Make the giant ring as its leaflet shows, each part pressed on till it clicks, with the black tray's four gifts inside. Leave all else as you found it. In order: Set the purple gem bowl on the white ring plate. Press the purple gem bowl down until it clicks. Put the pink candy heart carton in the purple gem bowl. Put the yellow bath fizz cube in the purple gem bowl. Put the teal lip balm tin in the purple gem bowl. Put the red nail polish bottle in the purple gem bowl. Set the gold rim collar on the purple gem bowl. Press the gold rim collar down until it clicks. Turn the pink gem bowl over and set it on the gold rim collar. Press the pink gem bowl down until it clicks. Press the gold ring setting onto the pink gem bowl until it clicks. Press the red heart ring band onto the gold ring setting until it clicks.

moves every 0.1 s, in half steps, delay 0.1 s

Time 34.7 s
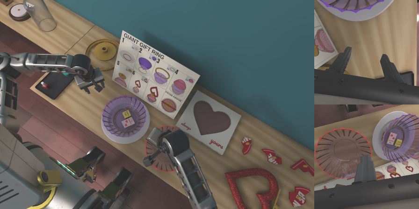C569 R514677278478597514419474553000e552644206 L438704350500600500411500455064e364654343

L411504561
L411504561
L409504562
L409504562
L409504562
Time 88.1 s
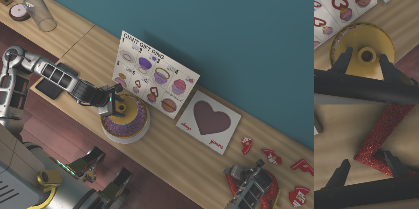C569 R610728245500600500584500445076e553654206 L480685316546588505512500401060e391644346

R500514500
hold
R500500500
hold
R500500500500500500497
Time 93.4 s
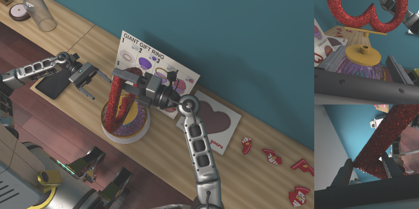C569 R479613316408502539501600499061e547631227 L459673332579503439439500421090e351677334

R491502505
hold
hold
R502510499502500499500e501498497
R502520499
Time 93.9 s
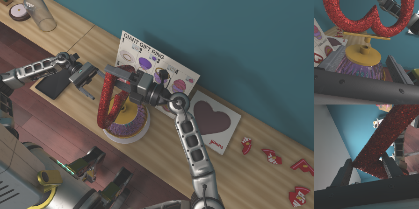C569 R477615317408500540500600500062e547631228 L459673332579503439439500421090e351677334

R500524500
R500526500
R499524498
R499520498
R500518500
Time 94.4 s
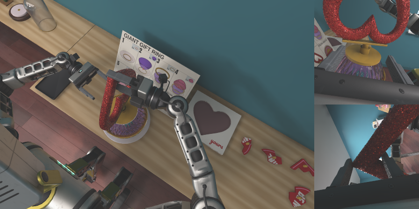C569 R477621317408500540500600500062e548634227 L459673332579503439439500421090e351677334

R501514502502500499500
R500510500
R500508500
hold
hold
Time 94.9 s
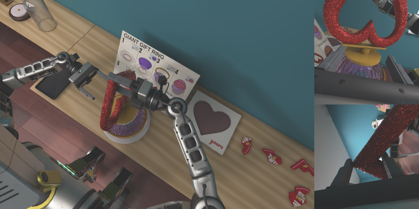C569 R477623317408500540500600501062e549636227 L459673332579503439439500421090e351677334

R501508502 L472508507503496505500
R501514502 L441518513505488509500
R501520502 L420524517507482512500
R502526503 L410528520508480514500
R502532503 L404528521508480514500
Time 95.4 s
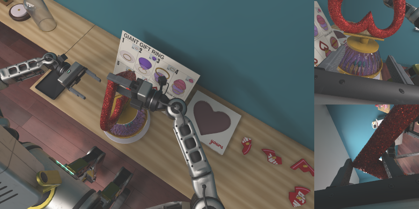C569 R477624316408499540500600502062e549636227 L442678335585513449449499414090e335666325

R502534503 L407528522508482514500
R502534503 L424524520507484512500
L442518514506488510500
L468510509
L491504505499498503500
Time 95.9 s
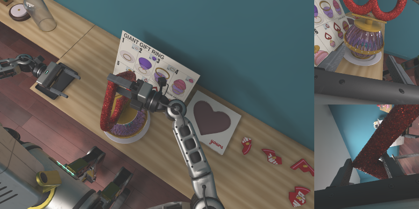C569 R477624316408497540499600503062e549638227 L423683339589524462460501408090e325647313

R503534505
hold
hold
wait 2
L505502504
hold
